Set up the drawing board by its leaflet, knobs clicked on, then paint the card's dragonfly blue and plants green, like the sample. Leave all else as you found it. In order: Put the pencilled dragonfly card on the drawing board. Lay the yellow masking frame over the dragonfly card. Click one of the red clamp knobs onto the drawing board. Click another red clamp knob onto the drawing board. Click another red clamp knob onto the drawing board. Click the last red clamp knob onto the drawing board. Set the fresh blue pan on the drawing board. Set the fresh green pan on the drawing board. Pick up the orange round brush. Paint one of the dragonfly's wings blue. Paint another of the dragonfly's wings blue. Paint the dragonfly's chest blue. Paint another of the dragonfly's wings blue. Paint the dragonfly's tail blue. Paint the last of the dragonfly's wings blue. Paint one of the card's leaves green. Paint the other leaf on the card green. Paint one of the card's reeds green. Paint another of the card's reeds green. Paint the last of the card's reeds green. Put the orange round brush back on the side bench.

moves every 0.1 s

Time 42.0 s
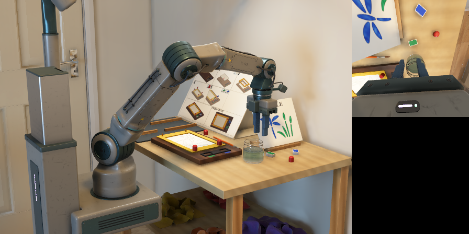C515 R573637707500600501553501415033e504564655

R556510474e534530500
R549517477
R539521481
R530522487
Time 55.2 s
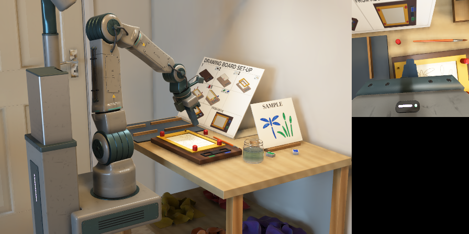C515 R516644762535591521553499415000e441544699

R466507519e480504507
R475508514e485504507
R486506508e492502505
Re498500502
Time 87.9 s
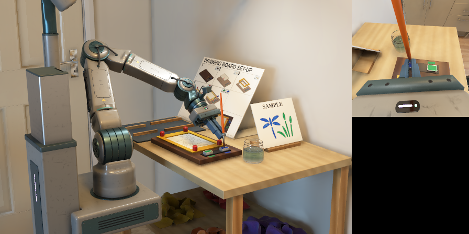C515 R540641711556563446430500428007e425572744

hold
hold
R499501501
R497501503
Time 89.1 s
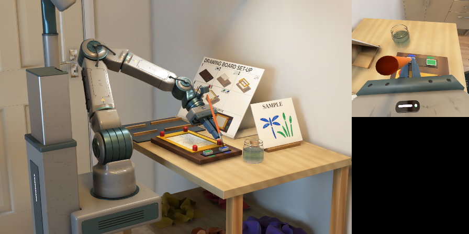C515 R537642714553567449430500428007e423571743

R504499497513500513500
R504499497512500513500
R503500498508500509500
hold
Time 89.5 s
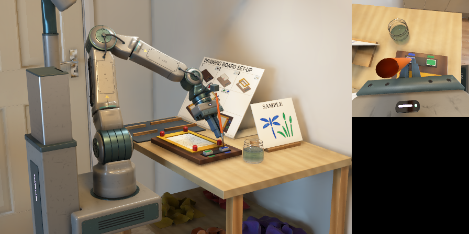C515 R539641712542581459430500428007e433558730

hold
hold
R503501502
R504501504
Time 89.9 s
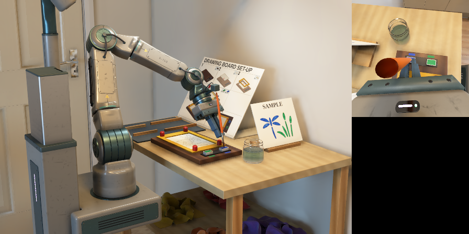C515 R539641713542581458430499428007e434558729

R499501499
R493501494
R497501498
R506501505
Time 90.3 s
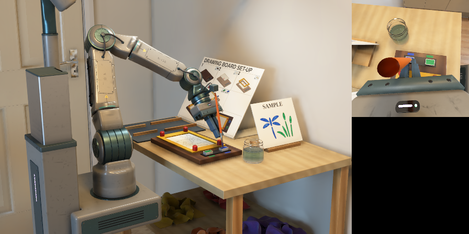C515 R538641712542581459430500428007e433557729

R503501502
R495501494
R497501497
R506501505
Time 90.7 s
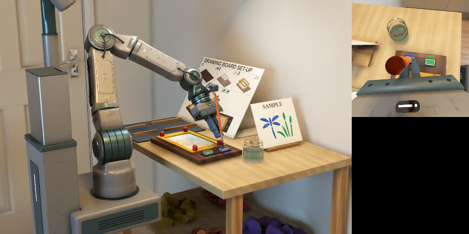C515 R538641712542581459430500428006e433557729

R503501503
R494501494
R496500496501500500500
R503500505
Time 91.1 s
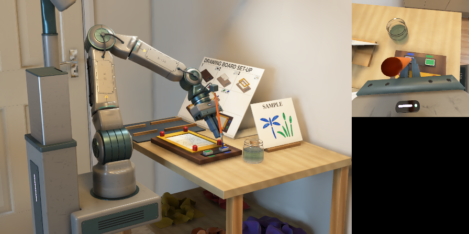C515 R538641712542581459430500428007e433557729

R498495518
R484490526e483502498
R471490536
R465495543
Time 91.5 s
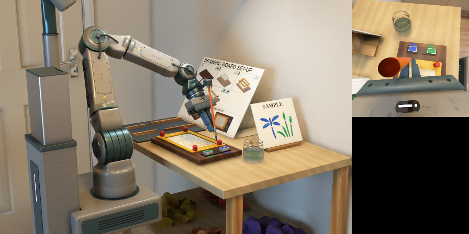C515 R531638724542581459430500428007e428558729

R462499548
R461501548
R464504543
R468506539
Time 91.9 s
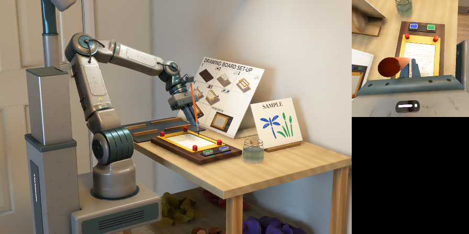C515 R516639743542581459430500428007e415564731

R474508533
R479508527
R487506515
R495502506
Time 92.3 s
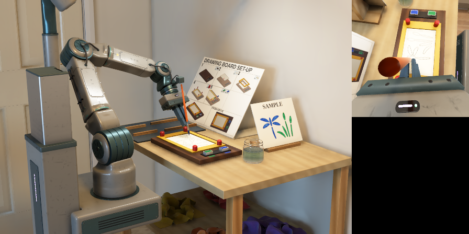C515 R509641752542581459430500428007e410569734

R500500500
hold
hold
hold
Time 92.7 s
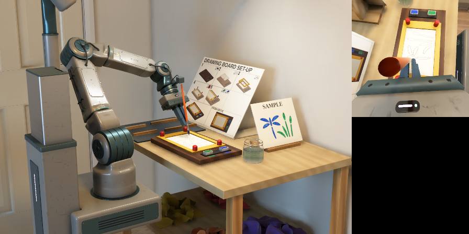C515 R509641752542581459430500428007e411569734

R501503499
R501506499
R500506499
R499505500
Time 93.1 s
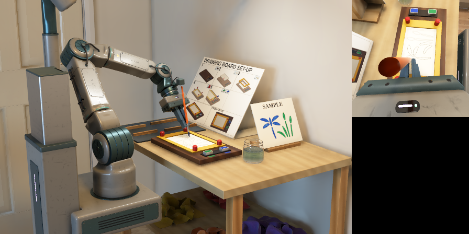C515 R509643752542581459430500429007e411569734

hold
hold
R501500500
hold
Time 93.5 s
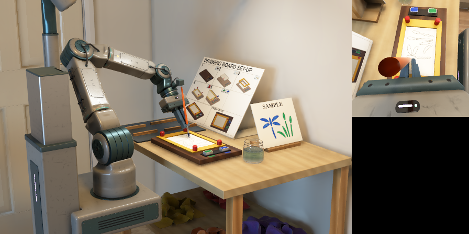C515 R509643752542581459430500428007e411569735

hold
hold
R502501504
R503502508
